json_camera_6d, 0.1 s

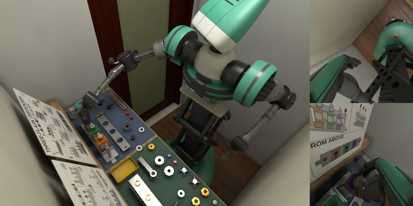R -382 75 1055, 1 65 76, -83 -43 37, 30, tips 14 24 124, 25 69 126, 6 70 125, -10 42 56, -22 41 51. L 413 234 1136, -25 -23 94, -64 -69 -34, 96, tips 15 12 123, 21 -106 124, 4 -106 125, -13 -107 122, -28 -104 102. Base. Camera 1846, 0 -66 -76
{"right": {"position": [-0.382, 0.075, 1.055], "rotation": [-0.562, 0.634, -0.532, -0.827, -0.425, 0.367], "gripper": 0.030, "thumb": [0.014, 0.024, 0.124], "index": [0.025, 0.069, 0.126], "middle": [0.006, 0.070, 0.125], "ring": [-0.010, 0.042, 0.056], "little": [-0.022, 0.041, 0.051]}, "left": {"position": [0.413, 0.234, 1.136], "rotation": [-0.727, 0.686, -0.029, -0.639, -0.691, -0.338], "gripper": 0.096, "thumb": [0.015, 0.012, 0.123], "index": [0.021, -0.106, 0.124], "middle": [0.004, -0.106, 0.125], "ring": [-0.013, -0.107, 0.122], "little": [-0.028, -0.104, 0.102]}, "base": [0.000, 0.000, 0.000]}

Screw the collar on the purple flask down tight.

{"right": {"position": [-0.382, 0.075, 1.055], "rotation": [-0.116, 0.754, -0.646, -0.993, -0.085, 0.080], "gripper": 0.038, "thumb": [0.015, 0.020, 0.124], "index": [0.024, 0.073, 0.126], "middle": [0.006, 0.074, 0.125], "ring": [-0.010, 0.041, 0.060], "little": [-0.022, 0.040, 0.054]}, "left": {"position": [0.413, 0.234, 1.136], "rotation": [-0.727, 0.686, -0.029, -0.639, -0.691, -0.338], "gripper": 0.096, "thumb": [0.015, 0.012, 0.123], "index": [0.021, -0.106, 0.124], "middle": [0.004, -0.106, 0.125], "ring": [-0.013, -0.107, 0.122], "little": [-0.028, -0.104, 0.102]}, "base": [0.000, 0.000, 0.000]}
